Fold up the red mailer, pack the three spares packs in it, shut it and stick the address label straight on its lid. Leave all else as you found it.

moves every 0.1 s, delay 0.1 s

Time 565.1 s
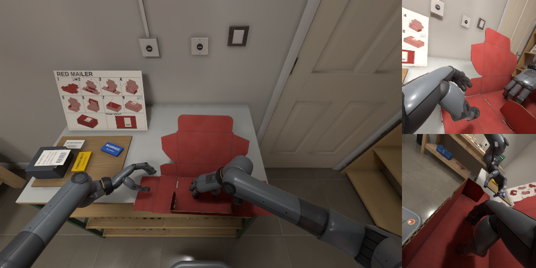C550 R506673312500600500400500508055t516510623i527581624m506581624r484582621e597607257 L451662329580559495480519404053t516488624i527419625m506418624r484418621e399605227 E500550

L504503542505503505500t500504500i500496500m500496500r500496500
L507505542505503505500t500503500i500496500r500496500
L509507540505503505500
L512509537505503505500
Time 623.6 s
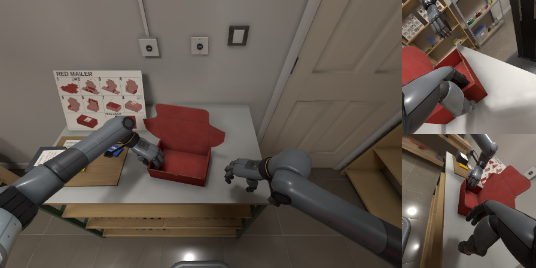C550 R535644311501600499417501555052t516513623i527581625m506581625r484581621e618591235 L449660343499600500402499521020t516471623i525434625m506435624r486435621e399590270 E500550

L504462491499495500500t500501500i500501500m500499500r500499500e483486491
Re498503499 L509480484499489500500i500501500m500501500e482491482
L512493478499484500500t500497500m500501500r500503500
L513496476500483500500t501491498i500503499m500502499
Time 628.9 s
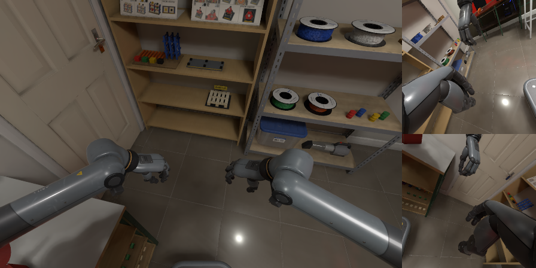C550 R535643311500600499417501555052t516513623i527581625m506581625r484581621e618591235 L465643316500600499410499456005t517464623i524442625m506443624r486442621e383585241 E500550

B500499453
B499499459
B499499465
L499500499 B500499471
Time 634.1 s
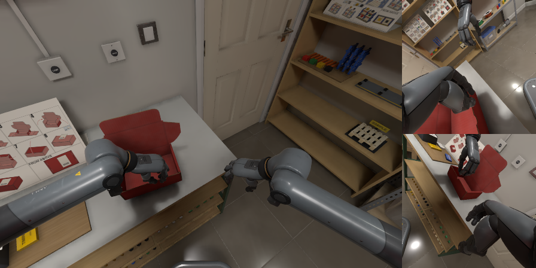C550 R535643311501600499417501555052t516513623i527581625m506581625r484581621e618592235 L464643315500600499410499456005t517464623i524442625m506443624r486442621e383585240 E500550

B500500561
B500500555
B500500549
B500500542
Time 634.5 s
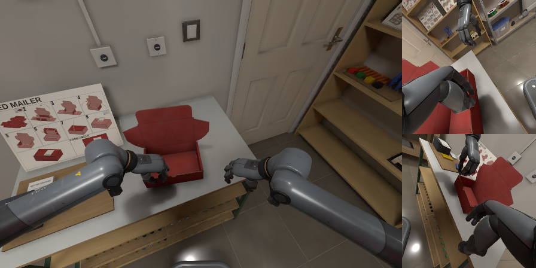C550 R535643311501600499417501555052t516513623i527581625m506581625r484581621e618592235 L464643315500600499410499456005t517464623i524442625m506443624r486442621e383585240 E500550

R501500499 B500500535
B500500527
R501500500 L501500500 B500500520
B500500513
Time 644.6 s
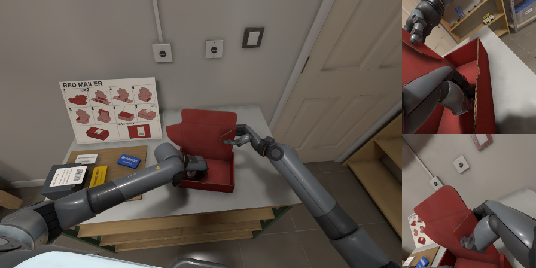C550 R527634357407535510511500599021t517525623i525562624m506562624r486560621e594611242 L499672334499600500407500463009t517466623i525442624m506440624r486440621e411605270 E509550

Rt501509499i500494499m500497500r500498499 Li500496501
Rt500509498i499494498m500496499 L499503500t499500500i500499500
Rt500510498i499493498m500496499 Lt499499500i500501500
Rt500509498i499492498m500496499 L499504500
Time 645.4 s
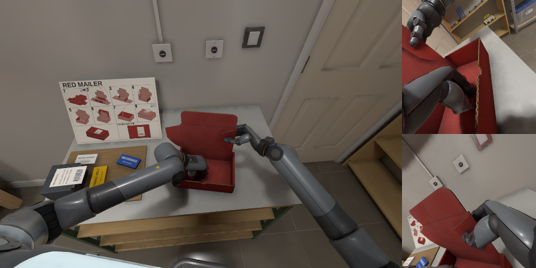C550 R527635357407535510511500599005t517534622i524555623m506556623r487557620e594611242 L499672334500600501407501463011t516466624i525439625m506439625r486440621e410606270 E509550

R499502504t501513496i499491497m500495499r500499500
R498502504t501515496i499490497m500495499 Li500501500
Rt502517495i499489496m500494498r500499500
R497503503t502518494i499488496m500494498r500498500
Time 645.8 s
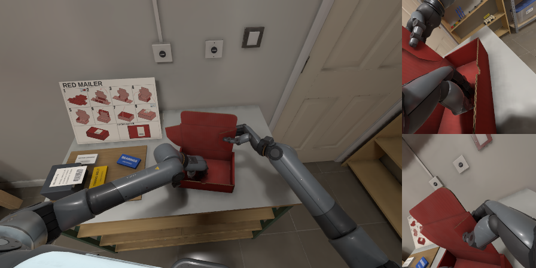C550 R527634357407534510511499599003t517534623i524554624m506554624r487555620e594611242 L499672334500600502407501463011t516467623i525440625m506439625r486440621e410606270 E509550

Rt502520493i499487495m500492497 Li500500499
R497503503t502521492i499486494r500498499 Lt501499500
hold
Rt503523491i499486494m500492496r500498499
Li500500501m500501500
Rt503525490i499485493r500499500
hold
Rt502519493i499489495m500494497 Lt502499501
R498503502t501506498i500496499m500498499 Li500499500
R499503501t500499500i500501500m500501500r500501500
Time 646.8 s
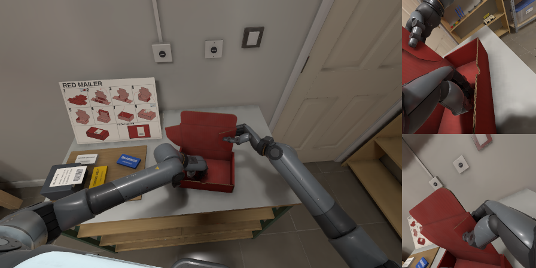C550 R527634357407534510511499599003t516534623i524553624m506553624r487554620e594611242 L499672334500600502407500463010t516467623i525441625m506440625r486440621e410606270 E509550

R500503501t500499500i500501500m500501500 Li500499500
R501502501t500501500
R502502501t500500499r500501500
R503502500t500498500i500502500m500503500r500503500 Lt501501501
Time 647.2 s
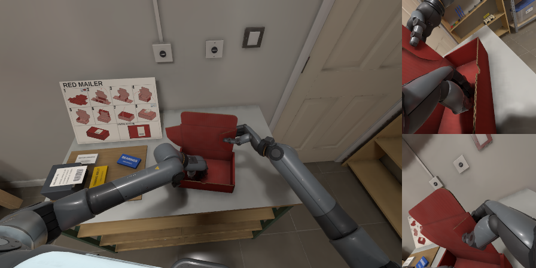C550 R527634356407534510511500599007t516532623i524555624m506555624r487555620e595611242 L499672334500600501407500463009t517465623i525439625m506440625r486440621e410605270 E509550

R504502500t500492500i501512500m500513500r499509500 Lt501502501
R506502501t500497500i501508499m500508499r500505500
R509501501t500493500i501512499m500509500r499509501
R511501500i500505500m500503500 Lt501503501
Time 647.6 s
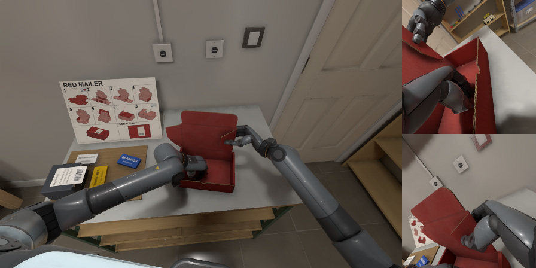C550 R529634355407535510511500599023t516525623i525564624m506565624r486562620e596611240 L499672334500600502407500463009t517465623i525439625m506440625r486440621e410606270 E509550

R512501500t501490500i501506501m500507501r499509500
R513502500t501493500m500504500
R521504501t501491500i500505500m500506500r499507500 Lt501503501
R527506502t500498500
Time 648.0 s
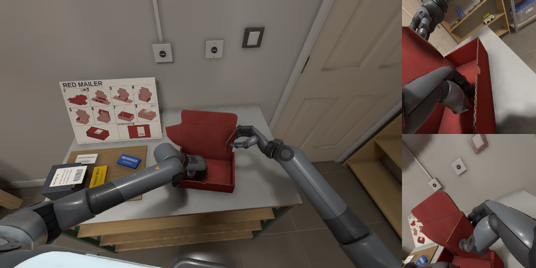C550 R535634354407534510511500599040t517515623i526572625m506571625r485572621e598609238 L499672334500600502407500463010t517466624i525440625m506440625r486440621e410605270 E509550

R519505502t500502500
R508502502t500505500 Lt501504501
Rt500505500
hold
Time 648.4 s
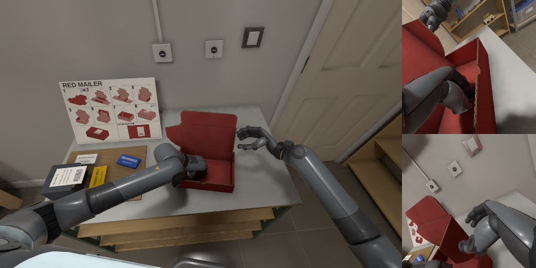C550 R542635354407534510511500599041t517517623i526575624m506575624r485575621e599609237 L499672334500600502407500463010t517467623i525440625m506440625r486440621e410606270 E509550

hold
R500502503
Re494504499
Re482512497
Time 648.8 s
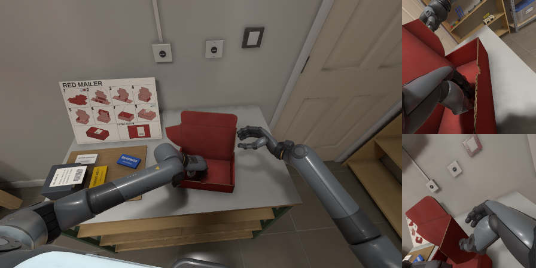C550 R541635354407534510511500599040t517519623i526575624m506575624r485575621e598610237 L499672334500600502407500463011t517467623i525440625m506440625r486440621e410606270 E509550

Re473517495
Re469518496
Re467516498
Re466514500
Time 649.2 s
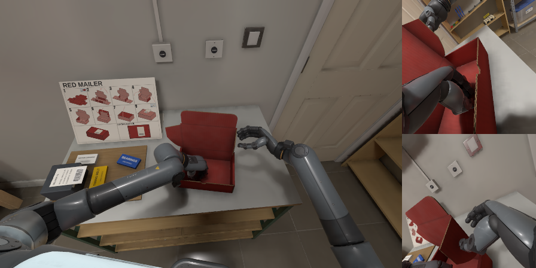C550 R541635354407534510511500599040t517519623i526575624m506575624r485575621e586617236 L499672334500600502407500463010t517467623i525440625m506440625r486440621e410606270 E509550

R501502503e465512502 Li500500501
Re473508502
R500502502
hold
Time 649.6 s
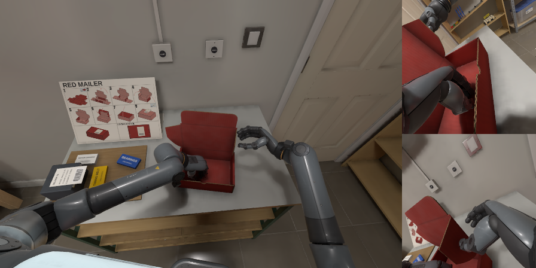C550 R542635354407534510511500599040t517519623i526575624m506575624r485575621e575620236 L499672334500600502407501463010t517467624i525441625m506440625r486440621e411606269 E509550

hold
Li500498500
Rt500499500i500501500m500501500r500501500
R501490500499500496500t500497500i500503500m500503500r500502500
R503471494498500489500r500502500 Li500498500
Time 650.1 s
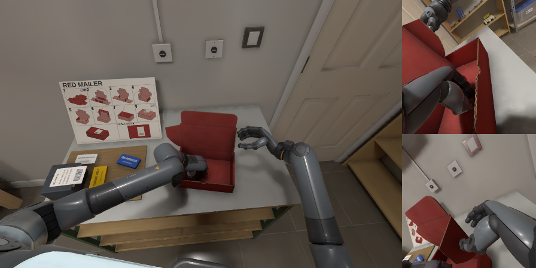C550 R542633353407537510511500599042t517518623i526576624m506576625r485576621e576620235 L499672334500600501407501463010t517467623i525440625m506440625r486440621e410605269 E509550

R502462493499501485500
R499465498499501486500t499500500m500499500r500499500e507497503
R495472505500500487500t500502500m500499500r500497500 Lt501503502
R491477509500500488500t500508500i500496500m500498500r500495500
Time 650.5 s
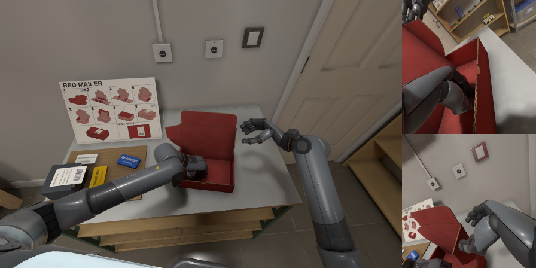C550 R542620351416553511512499599044t517516623i526578624m506577625r485577621e580619236 L499672335500600502407500463010t517466623i525439625m506440625r486440621e410606270 E509550

R491480511500500488500t500503500i500498500m500497500r500498500
R490480511501500488500t500504500i500496500m500495500r500497500 Lt500503501i500501500
R487483510502500489500t500503500i500496500m500495500r500496500
R483488509502500490500m500495500 Lt500504501
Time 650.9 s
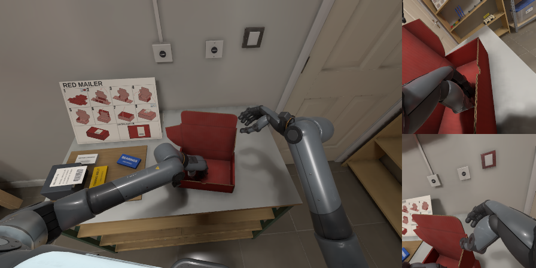C550 R538611354427568512511495599035t517521623i526574624m506573625r485572621e581617244 L499672334500600502407500463010t517466624i525439625m506440625r486440621e410606270 E509550

R478494507502501490500t500503500i500496500m500495500r500495500
R474497506502501491500t500503500i500496500m500496500
R472498506503501491500t500503500i500496500m500495500r500495500
R473499506503501491500t500503500i500496500m500496500
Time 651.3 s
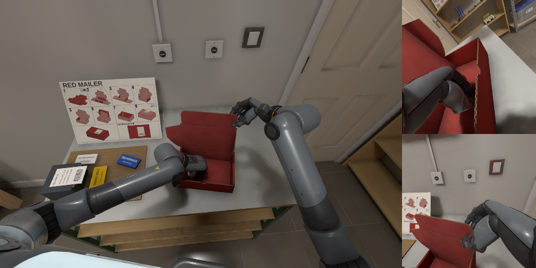C550 R529608356438577515511490599026t517525623i526569624m506567625r486567621e577616249 L499672334500600502407500463010t517466624i525440625m506440625r486440621e410606270 E509550

R480500505503500493500t500503500i500496500m500496500r500496500
R491502503502500497500t500503500i500496500m500497500r500497500 Lt500504500
R498502502502500499500t500504500i500496500m500496500r500496500
R501502502502500500500t500504500i500496500
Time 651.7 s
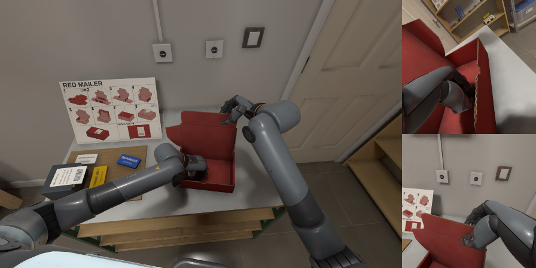C550 R522607357445581519511485598018t517529623i525564624m506562625r486562621e575616250 L499672334500600501407500463010t517466623i525440625m506440625r486440621e411606270 E509550

R501502503502500500500t500504500i500496500m500496500r500496500
R500502503502500500500t500504500i500496500m500497500r500497500
R500502502502500500500t500504500i500496500m500495500r500495500
R500502502502500500500t500504500i500496500m500495500r500495500
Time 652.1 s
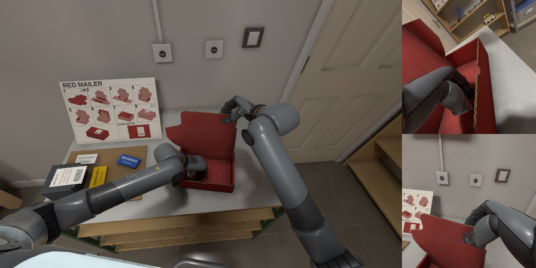C550 R522607357445581522511481598008t517534623i525559624m506558625r486558621e575617248 L499672334500600502407501463011t517467623i525440624m506440625r486440621e410606269 E509550

Rt500504500i500495500m500495500r500495500
Rt500504500i500495500m500496500r500496500
R500501503500500500500t500504500i500495500 Lt501503502
Rt500508497i500496498m500497498r500496500
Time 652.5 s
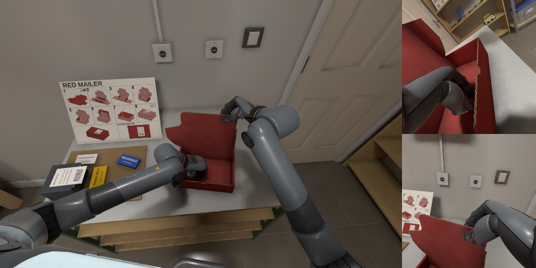C550 R522607357445580523511479597000t517537624i524555625m506553625r487552621e575617248 L499672334500600502407501463011t517467623i525440624m506440625r486440621e410606269 E509550

Rt502519492i499491495m500495496 Li500499501
Rt504528487i499486493m500492495
Rt504526488r500495498
R500502505r500494497 Li500499500
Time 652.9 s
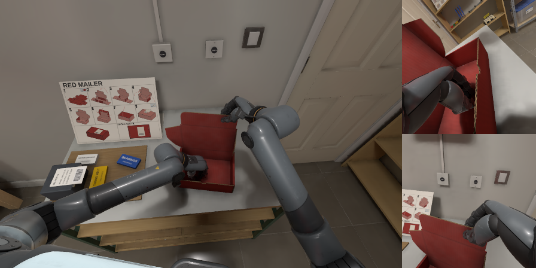C550 R522608357445580523511479597000t517539623i524554624m506552624r487551622e575617248 L499672334500600502407500463010t517467624i525440625m506440625r486440621e410606269 E509550

R501502506
Ri499485493 Lt500504501
R500502504
Li500499500
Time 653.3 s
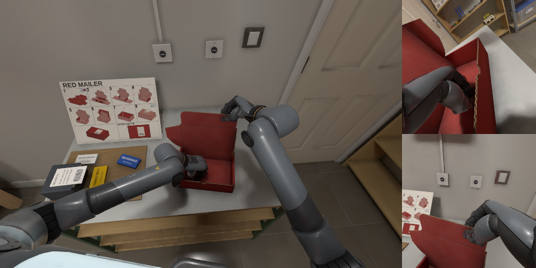C550 R522608358445580523511479597000t517539623i524554624m506552624r487550621e575617249 L499672334500600502407500463010t517466624i525440625m506440625r486440621e410606270 E509550

hold
R500503501502500500500
R499505495509500499500
R499506488515500498500
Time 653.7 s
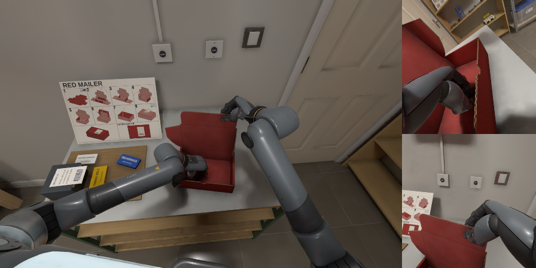C550 R522608356445579528510473596000t517540623i524554624m506552624r487550621e575618245 L499672334500600501407500463010t517467624i525439625m506440625r486440621e410606269 E509550

R498508485517500498500
R498509485518501498500
R498510485518501498500
R498511485518500497500
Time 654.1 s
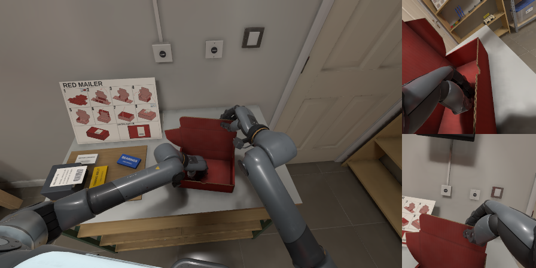C550 R521608350448570549510447584000t518540622i524555624m506552624r487549621e573622228 L499672335500600502407500463010t517466624i525439625m506440625r486440621e411606270 E509550

R498512486518500498500
R499513488518500498500 Li500500499
R499514495516500498500
R500515501515500498500t502522490i498481492 Lt501505501
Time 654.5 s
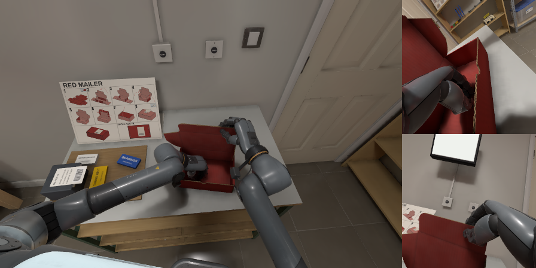C550 R520610344450555567508426567000t518541622i524557625m506552624r487549621e567622214 L499672335500600502407500463010t516466623i525440624m506440625r486440621e411606270 E509550

R501517504514500498500 Li500500501
R500521505514500498500
R500528505515501497500t500520491i498478490m500491496
R501534505515501497500t501521490i498481492r500497498
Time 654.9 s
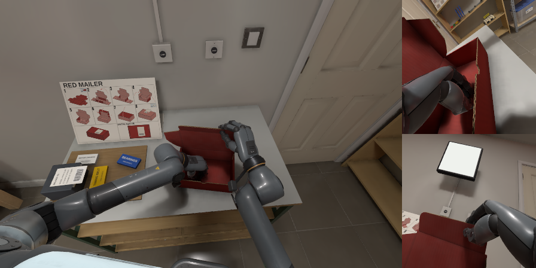C550 R520613344451538578505411546000t519544621i524558625m506554625r487551622e561622212 L499672335500600502407501463010t516467623i525440625m506440625r486440621e410606270 E509550

R501537506513500498500 Lt502505502
R501534506510500499500t501515493i499488495m500492496r500494498
R501527506505500500500t501507498i500499500m500497499r500495499
R501521506t502503498i500504501m500499499r500495499
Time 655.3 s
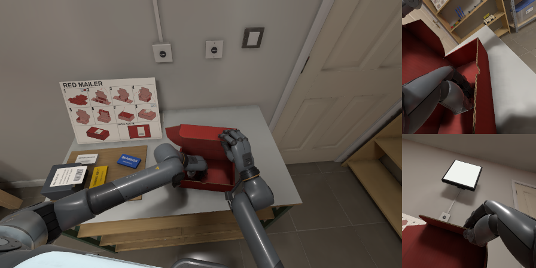C550 R520622344452523585503404528000t517538623i524553624m506557626r486559624e559622214 L499672335500600502407501463010t516466624i525440625m506440625r486440621e410606270 E509550

R501518507t502504498i500505501m500499499r500495498
R501516507496500501500t502503498i500505500m500498498r500494498
R500514506t502503498i500504500m500498498r500494498
R500511504r501492497 Lt502506502
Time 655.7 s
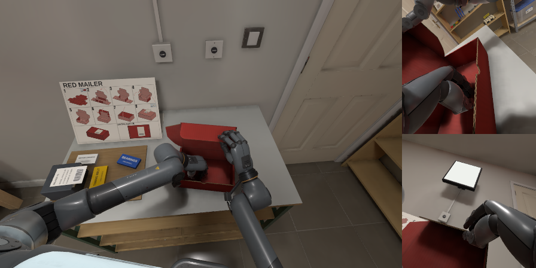C550 R521625345452523585503404528008t517536623i525559625m506562627r486566625e558623215 L499672335500600502407500463010t517466624i525440625m506440625r486440621e411606270 E509550

Rt503504499m500495498r501489496
Ri500501500m500494497r501487496
Rt503505498m500493497r501485495 Lt502506501
Rt503506498r501483494 Lt502507501
Rt503507498m500492497r501482493
Rt500501500i500498499m500494497r501487495
Rt500504499i500495498r501489496
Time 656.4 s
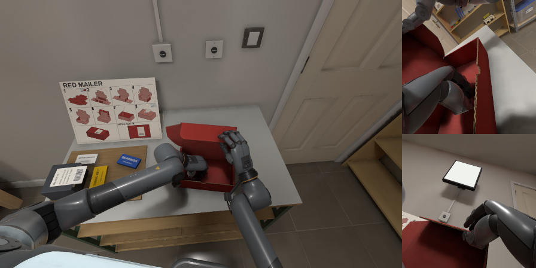C550 R521625345452523585503404528009t518536622i525561625m506562626r486566624e558623215 L499672335500600502407501463010t517467623i525440625m506440625r486440621e411606270 E509550

Ri500497499m500496498r501493498
R501507504495500501500t501502500i500501501m500499500r500498500
R501505503t501499500i500505501m500501500r500501500
R500503503495500501500t501498500i500505501m500501500 Li500499500
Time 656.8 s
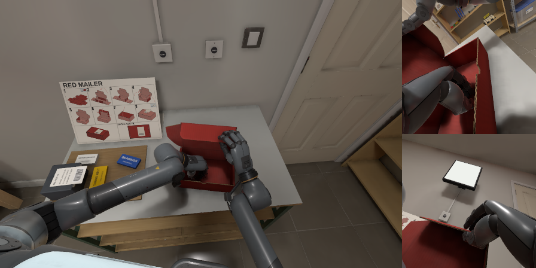C550 R521625345452525584503405530009t517536623i525559624m506563626r486567624e559623214 L499672335500600502407501463011t517467623i525440625m506440625r486440621e411606270 E509550

R500502502495500501500t501500500i500501501m500498500r500498500
R500501502496500501500t500499500i500501501m500499500r500498500
R500500502496500500500t500497500i500503500m500501499r500501499
R500500502496500500500t499493500i501506499m500508498r499508499
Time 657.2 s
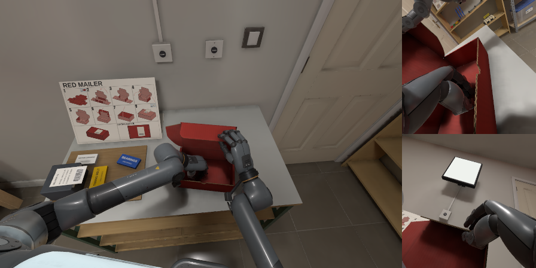C550 R520624344452528583504406534013t518534623i525562625m506564627r486569625e559622213 L499672335500600502407500463011t517467623i525440625m506440625r486440621e410606270 E509550

R500499499496500501500t499497500i500502499m500503498r500502498 Lt501505502
R498494486494500501500t499493501i501505500m500505498r500504498
R497488473491500501500m500502498r500499497
R496485467490500501500t500493500i501507500m500504498
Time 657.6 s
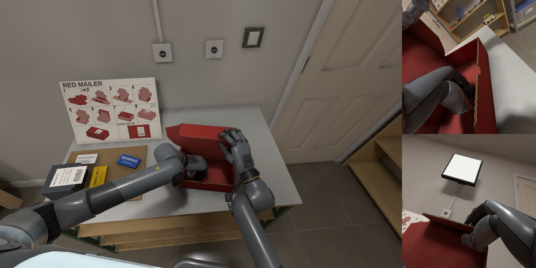C550 R520621339452534581504409541026t517528623i525568625m506571624r485574622e559621204 L499672334500600501407500463011t518467624i525439625m506440625r486440621e410606269 E509550

R496486469491500501500t500495500m500501500
R498493483i500503500r500499500 Lt500506502
Ri500499500m500499501
R500501504
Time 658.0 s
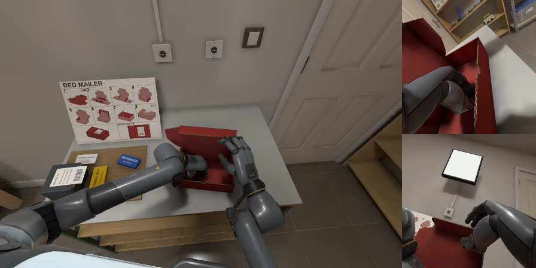C550 R519617328451541577506413550035t517522623i526574625m506573624r485573621e560618195 L499672335500600502407500463010t517466624i525439625m506440625r486440621e411606270 E509550

Ri500499500
L496516497t500507501m500499500r500499500
R500503502498498497500 L495500495t500509501i500498500m500497500r500497500
R500504501496495494500 L494479493t500507501i500499500m500499500r500499500
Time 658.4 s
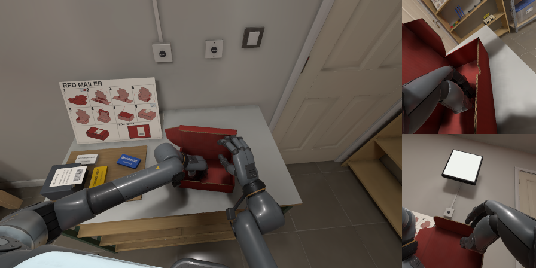C550 R519617328451541577505413550034t517522623i526572625m506573624r485573621e561618195 L499672334499600501407500463011t517466624i525439625m506440625r486439621e409605269 E509550

R500504499496494493500 L494457494t501509500i500495500m500495500r500496500
R500503497496494493500t500501500i500498500m500499500r500499500 L493448491t500497499i500499500m500499500r500499500
R500503496495494493500t500503500r500498500 L489453489501499498500t500500499i501495500m500494500r500495500
R500504497495494493500t500501500i500499500r500499500 L485462491502498496500t499497499i500499500m500499500r500499500
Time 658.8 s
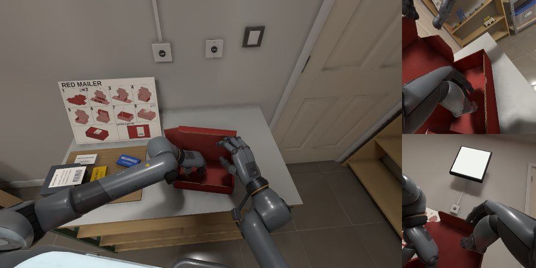C550 R519619326450551569491417555033t517522623i526571625m506572624r485572621e575617198 L495654330500600501407501462021t517474624i525436625m506436625r486436621e401599266 E509550

R499504499496494492500t500502500i500498500r500499500 L480476494504496492500t500503499i501495500m500495500r500495500
R499504499496494492500t500499500i500499500m500499500 L475488496506494488500t500500499i500499500m500499500r500499500
R499504498495494493500i500501500 L472494497508493486500t500505500i500495500m500495500r500495500
R499504497495494493500t500501500i500499500r500499500 L471495497509492485500t500502500i500499500m500499500r500498500
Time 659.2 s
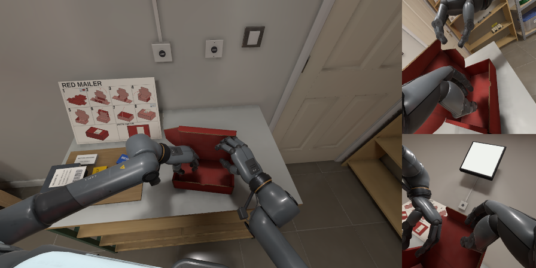C550 R519621325450562561477423559031t517523623i526570625m506571624r485571621e589614204 L487645327514599509411517457026t517474623i525432625m506432625r486432621e390592252 E509550

R500504497495493493500r500498500 L471496496508492485500t500505500i500495500m500495500r500495500
R500504498496493492500t501507499i500496499m500499500 L472496496508492486500t500501500i500499500m500499500r500499500
R500504499496494493500t501500500i500499500m500501500 L473497497508492486500t500505500i500495500m500495500r500496500
R499504498495494493500t500504499i500497500m500499500 L473497498508492486500
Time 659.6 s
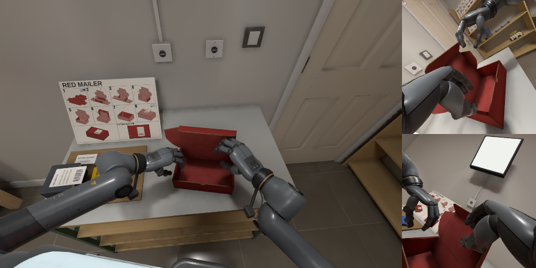C550 R518623324452571552463430561026t517527623i525567624m506571624r485569621e602607213 L475643326533591524423541451033t517478623i526429625m506428625r485428621e383583238 E509550

R499504498495494492500t499498500i500501500m500498500 L475497500505492486500t500503500
R499504498495494492500t499499500i500500501m500499500r500499500 L479498502500493487500
R499504499495494493500i500500501m500501500r500498500 L484499506494494488500t500502500i500498500m500498500r500498500
R500504499496494493500t501505500i500496500m500499500 L489499509488495489500
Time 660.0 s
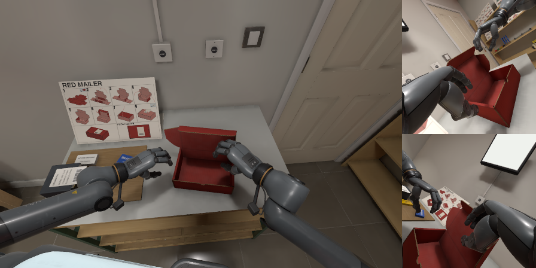C550 R518625323457580542450440562026t517526623i525568625m506570624r485569621e613598224 L466641327547582532439557445040t517481623i526425625m506425625r485425621e378568243 E509550

R500504498496494493500t500499500i500499499m500500501 L491498510486496489500
R499504497495494493500t500504500i500498499m500498500 L491498509486496489500
R499504498495494492500t500498501i500502500m500498500 L491498508485496490500
R499503498495493492500t500499501i500500501r500499500 L492499509485496490500t500502500i500499500m500499500r500498500
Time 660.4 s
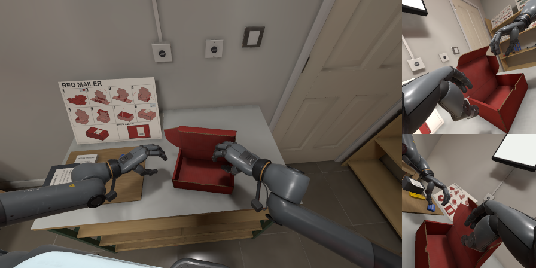C550 R518627321463587533438450561022t517528623i525565624m506569625r486567621e619588235 L462640330559578519452553430043t517483623i526423625m506423625r485424621e377560252 E509550

R499504498495493493500t500501500i500499500 L492499509486496489500
R499504498495494493500t500506498i500496499m500498499r500499500 L492499509486495489500i500499500
R498508500495495492500t500501500i500500499m500498500e503478527 L492499509486495489500i500499500
R497512503494497492500t500500501i500499500m500499500r500499500 L492499509486496489500
